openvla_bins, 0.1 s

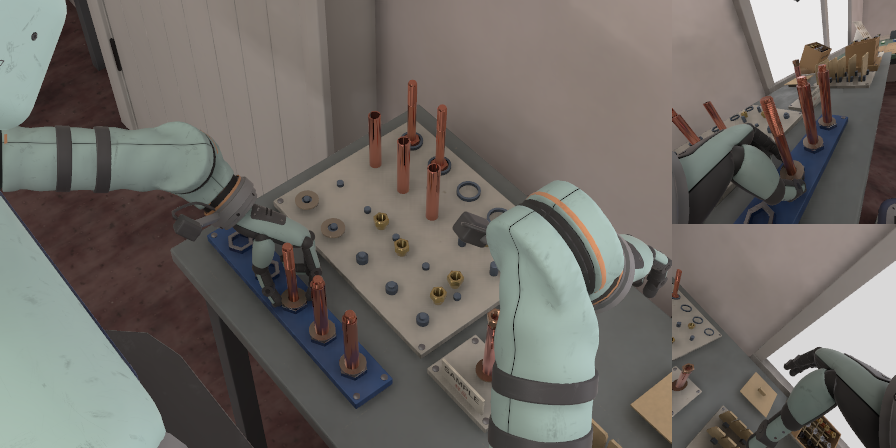R 221 73 867, 4 63 78, 80 -49 36, 81, tips 13 -10 103, 18 89 104, 3 90 105. L -48 81 1202, 14 92 36, -99 15 -1, 15, tips 14 -19 105, 13 -57 106, 5 -37 57. Base. Camera 998, -4 -63 -78

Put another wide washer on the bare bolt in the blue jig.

128 128 128 128 128 128 255 128 128 128 128 128 128 128 128 128 127 126 127 128 128 128 52 128 128 128 128 128 128 128 128 128 128 128 128
